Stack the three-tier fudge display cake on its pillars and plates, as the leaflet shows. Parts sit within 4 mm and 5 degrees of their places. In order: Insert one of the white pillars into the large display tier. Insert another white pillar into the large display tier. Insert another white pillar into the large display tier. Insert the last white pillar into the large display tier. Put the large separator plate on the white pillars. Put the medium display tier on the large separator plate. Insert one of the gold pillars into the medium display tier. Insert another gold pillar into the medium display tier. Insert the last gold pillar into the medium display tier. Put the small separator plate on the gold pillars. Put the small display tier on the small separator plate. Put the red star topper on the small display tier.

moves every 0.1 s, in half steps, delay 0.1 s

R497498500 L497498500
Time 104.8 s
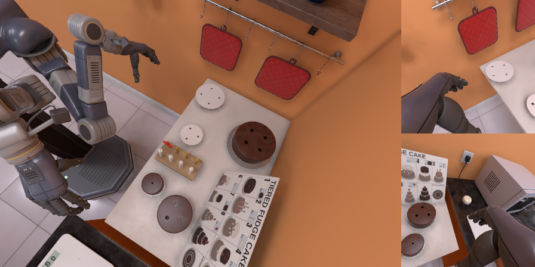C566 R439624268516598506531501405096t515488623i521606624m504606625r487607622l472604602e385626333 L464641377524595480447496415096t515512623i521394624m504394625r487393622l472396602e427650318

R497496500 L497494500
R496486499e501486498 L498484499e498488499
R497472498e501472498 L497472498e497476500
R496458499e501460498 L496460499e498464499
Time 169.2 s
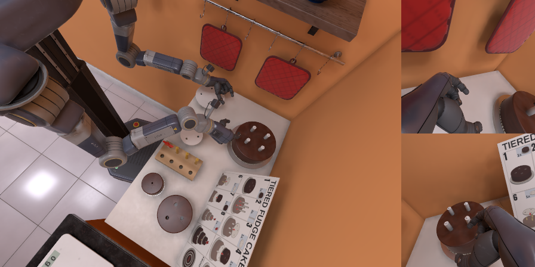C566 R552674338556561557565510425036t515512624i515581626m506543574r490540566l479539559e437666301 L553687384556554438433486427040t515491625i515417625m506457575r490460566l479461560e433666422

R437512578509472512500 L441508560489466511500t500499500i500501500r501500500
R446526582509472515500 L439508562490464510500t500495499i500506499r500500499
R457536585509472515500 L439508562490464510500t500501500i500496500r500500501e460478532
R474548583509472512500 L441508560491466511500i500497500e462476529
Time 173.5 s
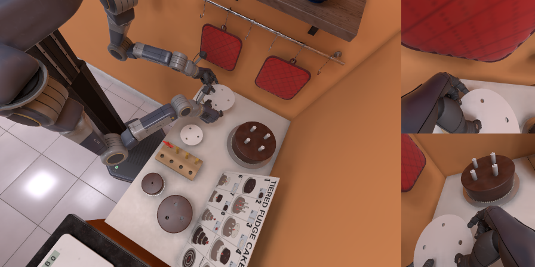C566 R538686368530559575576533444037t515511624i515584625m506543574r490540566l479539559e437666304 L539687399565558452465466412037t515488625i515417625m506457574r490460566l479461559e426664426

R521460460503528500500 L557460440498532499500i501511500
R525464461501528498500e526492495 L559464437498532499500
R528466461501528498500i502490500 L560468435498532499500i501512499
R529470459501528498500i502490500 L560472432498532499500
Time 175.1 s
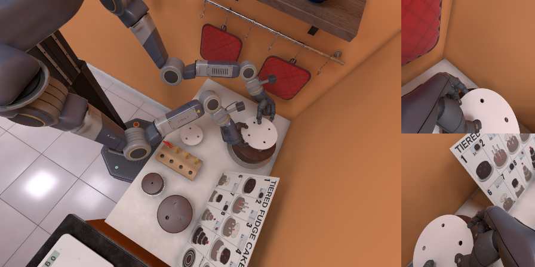C566 R567673325577559523503533406036t515511624i515582625m506543574r490540566l479539559e460656307 L593672344504558419410467472036t515488625i515417625m506457574r490460566l479461559e489648385

Ri502488500 Li502515499
R504496508 Li501515499
hold
Li501516499
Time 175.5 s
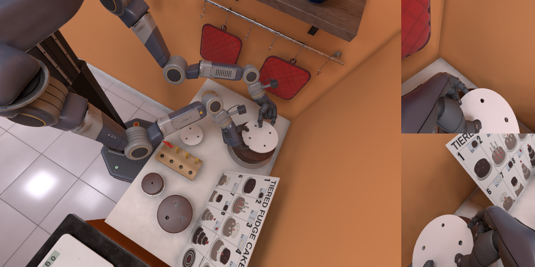C566 R568675324578559521500533406037t515511624i515583625m506543574r490540566l479539559e461655307 L594675342502558419409467474036t515488625i516417625m506457574r490460566l479461559e491647385

R504496508501498498500i502487499 L491504488
R505496509504500501500 L493508487502506507500
R508500509506500505500i502486499 L495510486505508509500
R508504509506498505500 L495512486504508508500
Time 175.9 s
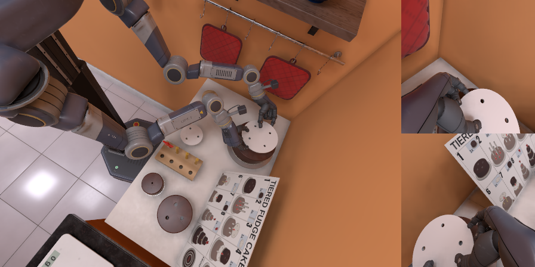C566 R568675324577560520499534406036t515511624i515583625m506543574r490540566l479539559e461655308 L594675342501559419409466475036t515488625i515417625m506457574r490460566l479461559e491646385

R505504509504498501500 L491516488502506507500i501516499
R505506509503498500500 L489516489
R504506508i503486499 L489514489
hold
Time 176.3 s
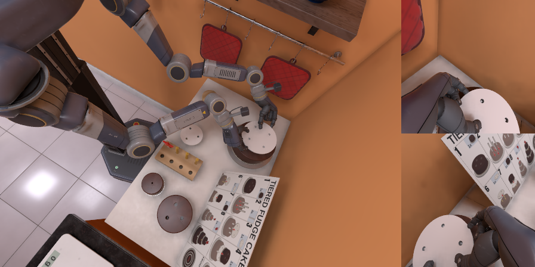C566 R569678324575562520495536407036t515511624i514582625m506543574r490540566l479539559e463654308 L595678341497561421410464476036t515488625i515417625m506457574r490460566l479461559e494644385

hold
Li502516499
hold
L489504491
R504496505 L492504494
R500496500501498498500 L496502495499502502500
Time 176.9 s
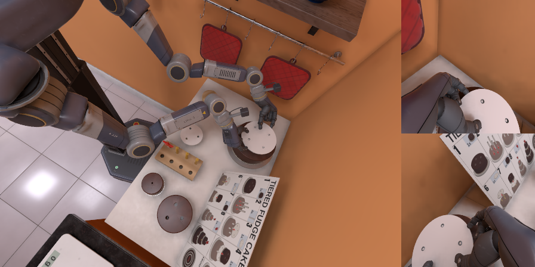C566 R569678324575562520495536407036t515511624i515582625m506543574r490540566l479539559e463654308 L595678341497561421410464476035t515488625i515418626m506457574r490460566l479461559e494644385

R497496498 L498500496
R495496496500500500500 L501498498500500500500
R494496495i501491499 L503498502i501510499
R492492494i500495499 L504496505i501506499
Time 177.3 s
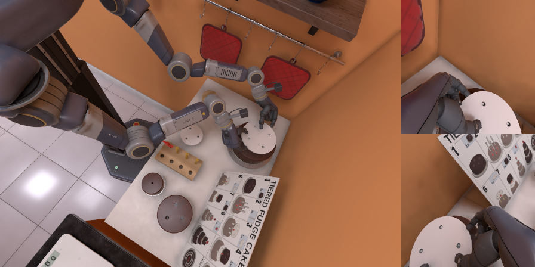C566 R568678323575563520494536407033t515511624i517575625m506543574r490540566l479539559e462654308 L597678342497561421410464476032t515488625i516425626m506457574r490460566l479461559e495643386

R492472494i500498500 L502476504i501503499
R486454489i499507501e504496488 L497454500i500498500
R464458467501500498500i499510501 L473448482499500502500i499490501
R442474445502500497500i499509500 L445458460496498502500i499489501
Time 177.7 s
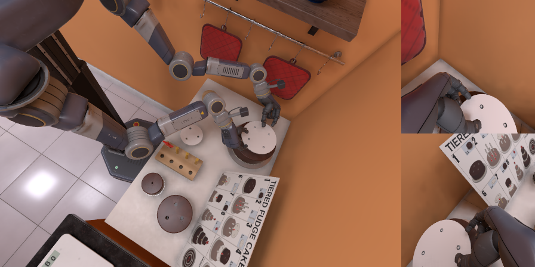C566 R567674322575563520495536407030t515512624i517571625m506543574r490540566l479539559e461655307 L598675343497561421410464476029t515488625i517431625m506457574r490460566l479461559e496641386

R428494429502500497500i499505500 L426476442i499491500
R422508424501500496500 L418488436496498502500
R422516424502500494500 L418494436496498502500
R424516426504500495500 L419494438496498502500
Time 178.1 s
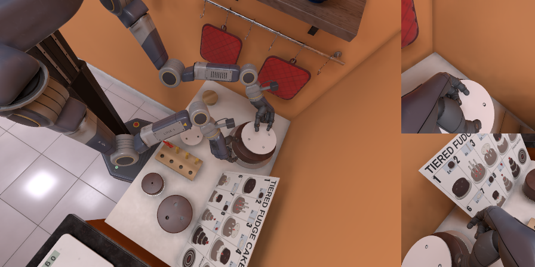C566 R552671308577561521496538407036t515512624i515581625m506543574r490540566l479539559e446662302 L584667331498559419411462475035t515488625i515419625m506457574r490460566l479461559e486649381

R424514428502500497500 L418494439496498502500
R424514428502500497500 L417496438496498502500
R422516427502500497500 L418498436496498502500
R422516427502500497500 L418500436496498502500
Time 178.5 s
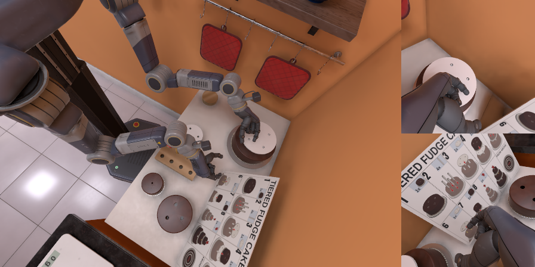C566 R538673294578558523498540408036t515511624i515581625m506543574r490540566l479539559e426668304 L568666319499557418412461474035t515488625i515418625m506457574r490460566l479461559e473655379

R422516427504500495500 L418506439496498502500
R422514427 L418510439496498502500
R422514427502502497500 L419516438496498502500
R424516428502500497500 L421520439496498502500
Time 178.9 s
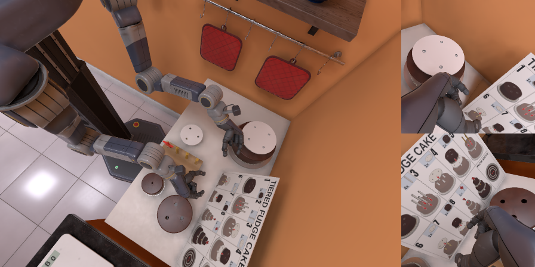C566 R519677275580555525499543410036t515511624i515581625m506543574r490540566l479539559e410668313 L548668304500554416413459474035t515488625i515418625m506457574r490460566l479461559e463659379

R424516428502500497500 L421524442495498504500
R424514428501500496500 L421528442
R423514430502500497500 L421528442496498502500
R423514430504500495500 L421530442496496502500
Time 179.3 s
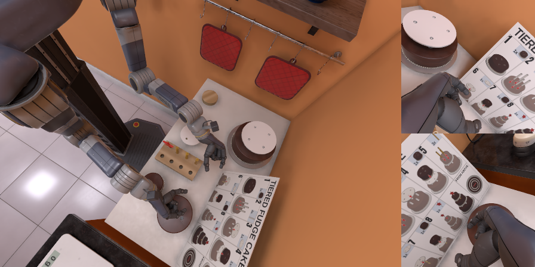C566 R503680259582551526500545410036t515511624i515581625m506543574r490540566l479539559e405666321 L531673290500552414414456474035t515488625i515418625m506457574r490460566l479461559e455661380

R424514431 L421530442496498502500
R431512436502500497500 L421528442496498502500
R447508451 L423528443496498502500
R463506469501500498500 L428528446496498502500
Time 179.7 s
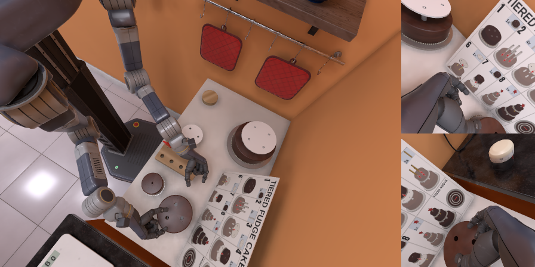C566 R487683244583548527501547412036t515511624i515581625m506543574r490540566l479539559e409666322 L514679277501549413415454473035t515488625i515418625m506457574r490460566l479461559e450661379

R481502485 L443522459
L462512473497498500500
L481506488
L493500499
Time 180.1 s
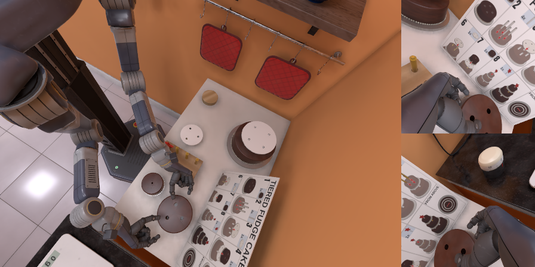C566 R482684239584547527502547412036t515511624i515581625m506543574r490540566l479539559e411667320 L502684267502547412416453473035t515488625i515418625m506457574r490460566l479461559e447660376

hold
L499498502
hold
hold
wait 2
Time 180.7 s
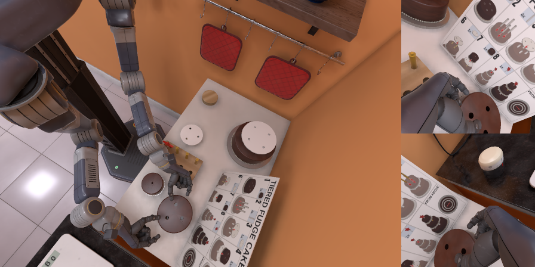C566 R482684239584548527502547412036t515511624i515581625m506543574r490540566l479539559e411667320 L501685266502547412416453473035t515488625i515418625m506457574r490460566l479461559e447659375

R499498504
hold
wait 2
R500526503 L499524502
R502550501 L500550503
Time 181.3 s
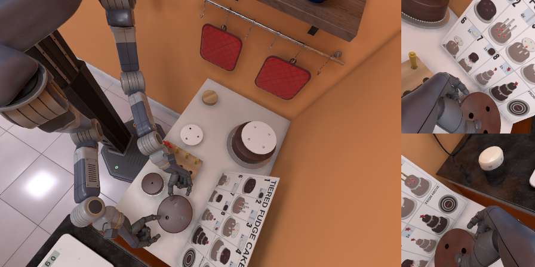C566 R482684240584548527502547412036t515511624i515581625m506543574r490540566l479539559e411667321 L501685266502547412416453473035t515488625i515418625m506457574r490460566l479461559e447659375

R500552503 L500554503
R499542504 L499542502
R503524510 L495522496
R507506513 L489506491
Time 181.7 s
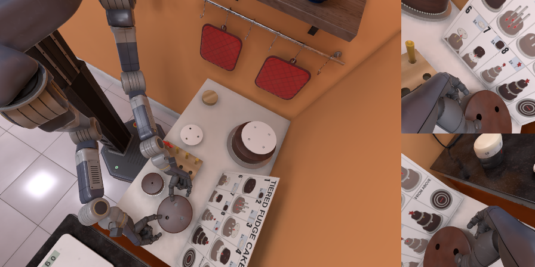C566 R482695240584547527502547412036t515511624i515581625m506543574r490540566l479539559e410667322 L501695266502547412416453473035t515488625i515418625m506457574r490460566l479461559e447660376

R507498513 L489498489
R506498512 L490498490
R504498511 L492498494
R504498508 L494498495
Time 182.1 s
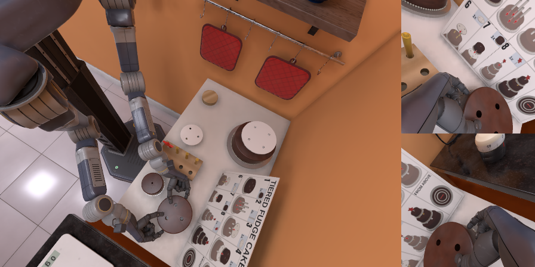C566 R484696242584548527501547412036t515511624i515582625m506543574r490540566l479539559e408666323 L499696264502547412416453473036t515488625i515417625m506457574r490460566l479461559e447659374

Ri500499500
Ri500498500 Li500503501
Ri500497500
Ri500496500 Li500504501
Li500505500
R501494506i500495500 L497494500
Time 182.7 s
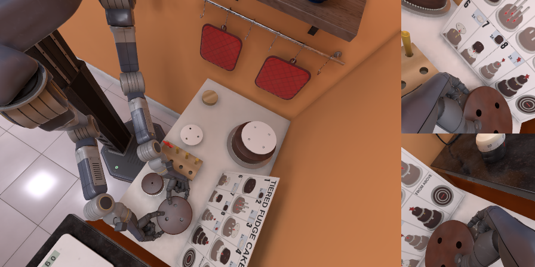C566 R484695242584548526501547412037t515511624i515585625m506543574r490540566l479539559e408666323 L499696263503547412416453472037t515488625i515416626m506457574r490460566l479461559e447658374

R502474507i500494500 L497474500
R507452511 L500452503i500505500
R524442524i501493500 L518440519e495502504
R541444539 L536442535
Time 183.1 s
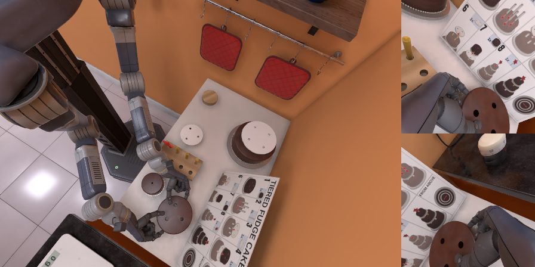C566 R485691243584548526501547412037t515511624i514584625m506543574r490540566l479539559e408666323 L500691263503548412416453472037t515488625i514416626m506457574r490460566l479461559e447659374

R550448549i502492500 L546448545i501507500
R555452553501496498500 L550452546i501507499
R558454552 L552452548
R558452552i501492500 L550452546499500502500i502507499
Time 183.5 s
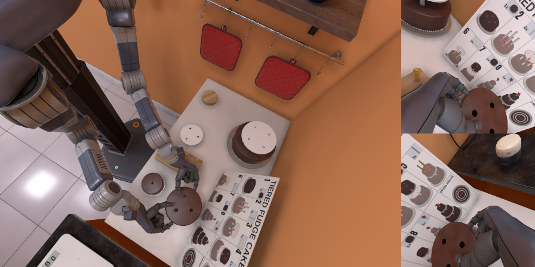C566 R493681250584548527501547412037t515511624i515583625m506543574r490540566l479539559e406666322 L508682271502548412416453472037t515488625i514416626m506457574r490460566l479461559e448660377

R557452554 L550452546
R556452556 L550452546498500499500i502507500
R557452554 L550452549
R557452554i501492500 L549452548
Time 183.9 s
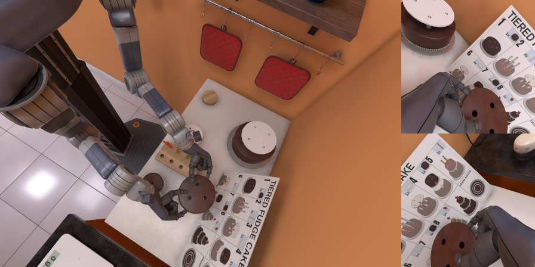C566 R506671262583548527502547412036t515511624i515583625m506543574r490540566l479539559e408667317 L521671283503548412417452471036t515488625i515417625m506457574r490460566l479461559e451661379

R558454555 L550454546i501508500
R558454555500496497500 L552454548
R559458558 L553458549498500499500
R560462559 L553462549
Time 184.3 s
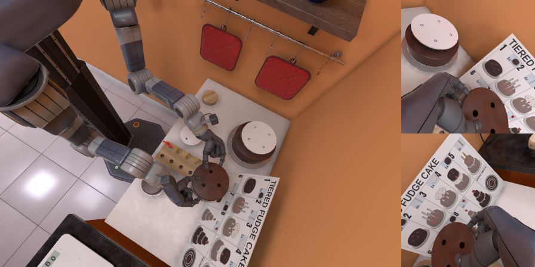C566 R518662272583548528502547412036t515511624i515582626m506543574r490540566l479539559e416668310 L533662293503548412417453471036t515488625i515418625m506457574r490460566l479461559e455660378

R562468561 L554466552i500508501
R563472562i500492499 L555472553
R564478565 L555478553499500502500i500508500
R564482565501496498500 L556482551
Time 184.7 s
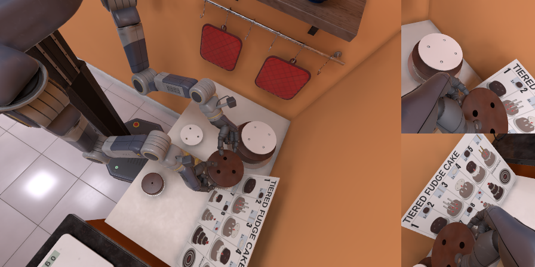C566 R531656283583548528503547412036t515511624i515582626m506543574r490540566l479539559e427667304 L546656305504548412417453470036t515488625i515417626m506457574r490460566l479461559e461658377

R565488563i501492500e560486481 L558488552i501509499
R565494563 L557494554
R564498565i501491500 L557498554
R564500565 L558502552498500499500i502508500
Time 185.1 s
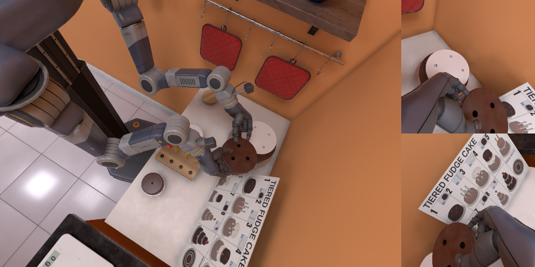C566 R545654295583548529503547412036t515511624i514583625m506543574r490540566l479539559e440665300 L559654317505548412417452470036t515488625i514418625m506457574r490460566l479461559e469656377

R564500565 L558502552
R564500565501496498500i502491500 L556502551
R564500565i502491500 L556500551
R564502565i502490500 L556502551i501509499
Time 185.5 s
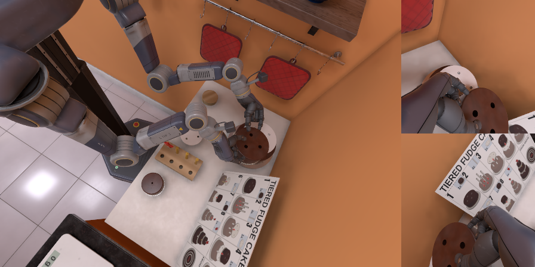C566 R558655307583548529503547412036t515511624i515583625m506543574r490540566l479539559e452660302 L573655329505548412418453469036t515488625i515418626m506457574r490460566l479461559e477653378

R564502565 L556504551
R559504561 L552506548
R544514547 L537516534
R527522531501496498500 L519524517
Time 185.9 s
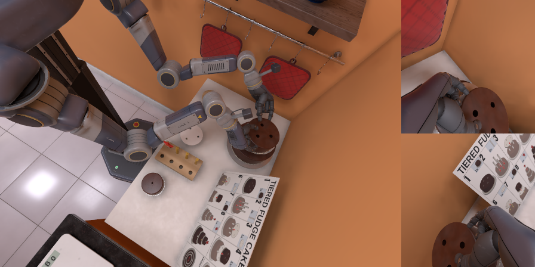C566 R572657319583548529503547412036t515511624i516583626m506543574r490540566l479539559e463654306 L586657341505548412418453469036t515488625i515418625m506457574r490460566l479461559e486648381

R512514517i500490499 L505516504
L496504495498500499500i502510500
hold
Ri501490499 Li501510500
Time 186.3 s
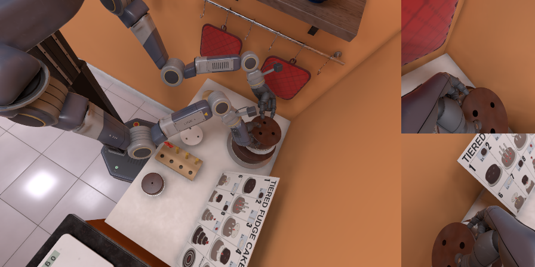C566 R575661322582548529504547412036t515511624i515582625m506543574r490540566l479539559e464653307 L589661345506548412418453469036t515488625i515418625m506457574r490460566l479461559e488648383

hold
hold
Ri501491500
hold
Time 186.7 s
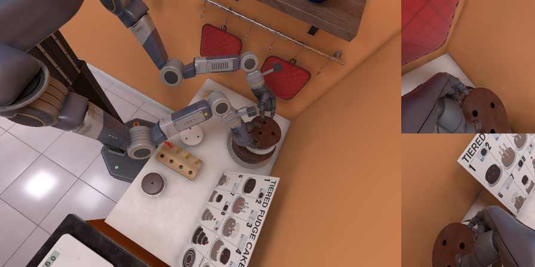C566 R575661322582548529504547412035t515511624i515581625m506543574r490540566l479539559e464653307 L589661345507548412418453468036t515488625i515417625m506457574r490460566l479461559e488648383

R496498505503502492500i501492500 L491494488501506496500i501511500
R494502505505504486500 L492494484503510490500
R494508505504504488500 L492500484503510490500
R496510505502502491500 L493506487i502511499
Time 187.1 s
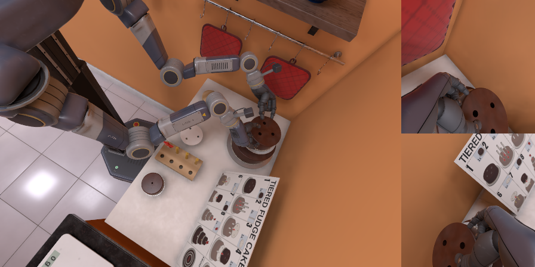C566 R575661322584546528503548412036t515511624i515582625m506543574r490540566l479539559e462654307 L589661344506548413416455469036t515488625i515418626m506457574r490460566l479461559e487648383

R499506507 L493506489500504497500
hold
hold
R499498504i501490499 L496500495
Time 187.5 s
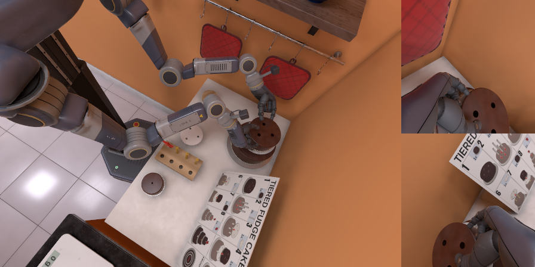C566 R574663321587542527504548413036t515511624i515582625m506543574r490540566l479539559e460655307 L589662344506550413413459471035t515488625i515419625m506457574r490460566l479461559e487649383

R500498500500498500500e506496492 L500500497
R500496497500500500500 L500498500500500500500
R498494496i501493500 L500498503i501507500
R495494494 L504496505i500505500
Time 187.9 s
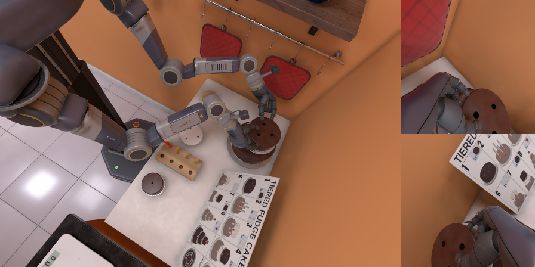C566 R574663321587542526503548412034t515511624i515579625m506543574r490540566l479539559e461655306 L590662344506550413414459471034t515488625i516422625m506457574r490460566l479461559e487649383

R492496491i501496500 L504496508i500503500
R493498492i500499500 Li500501500
Ri500505500 Li500496500
R498498499i499507500 L499498502i499493500
